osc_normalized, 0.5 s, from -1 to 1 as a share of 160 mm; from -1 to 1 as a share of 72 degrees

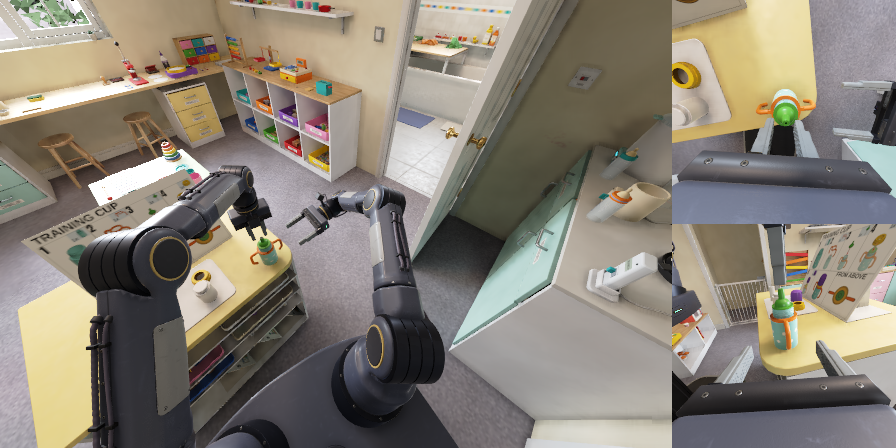R 574 -193 73, -7 98 -21, 100 7 0, 90. L 569 -70 154, 0 0 -100, -1 -100 0, 28. Base. Camera 41 -43 730, 56 -35 -75, -53 -85 0

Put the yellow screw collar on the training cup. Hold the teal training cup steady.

[0.000, 0.000, 0.000, 0.000, 0.000, 0.000, -0.64, 0.098, 0.531, -0.060, 0.000, -0.001, 0.264, -0.31, 0.000, 0.000, 0.000]
